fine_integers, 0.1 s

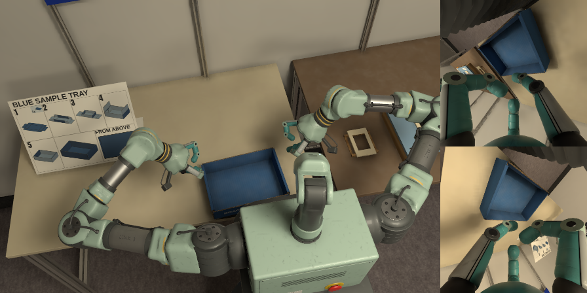R 383 -66 211, -3 58 -82, -4 81 58, 9, tips 0 0 147, 16 9 108, -17 9 108. L 369 229 206, 3 -57 -82, -4 82 -57, 12, tips 0 5 149, 16 -9 108, -17 -9 108. Base. Camera -305 171 1335, 55 -1 -84, -15 -99 -8
38287,-6617,21092,736,-29791,-9509,938,0,26,14660,1599,918,10791,-1688,949,10822,36894,22893,20556,-775,29826,-9334,1235,0,458,14880,1618,-946,10832,-1675,-940,10810,0,0,0

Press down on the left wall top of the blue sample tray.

38286,-7278,21366,764,-29772,-9441,978,0,-4,14614,1605,925,10783,-1693,955,10813,36790,23255,21286,-747,29831,-9421,949,0,6,14661,1627,-953,10877,-1698,-958,10880,4,4,-4
